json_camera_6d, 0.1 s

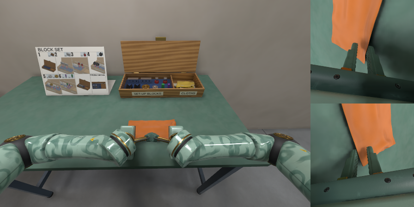R 73 156 501, -2 19 98, 0 -98 19, 20. L -101 156 499, -2 20 98, 0 98 -20, 20. Base. Head 0 43. Camera 1342, 0 -73 -68
{"right": {"position": [0.073, 0.156, 0.501], "rotation": [-1.000, -0.006, -0.018, 0.003, -0.982, 0.188], "gripper": 0.020}, "left": {"position": [-0.101, 0.156, 0.499], "rotation": [1.000, 0.008, 0.014, -0.005, 0.980, -0.200], "gripper": 0.020}, "base": [0.000, 0.000, 0.000], "head": [-0.002, 0.750]}

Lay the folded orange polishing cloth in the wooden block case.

{"right": {"position": [0.073, 0.157, 0.494], "rotation": [-1.000, -0.006, -0.018, 0.003, -0.983, 0.186], "gripper": 0.020}, "left": {"position": [-0.101, 0.157, 0.492], "rotation": [1.000, 0.008, 0.015, -0.005, 0.980, -0.201], "gripper": 0.020}, "base": [0.000, 0.000, 0.000], "head": [0.000, 0.750]}
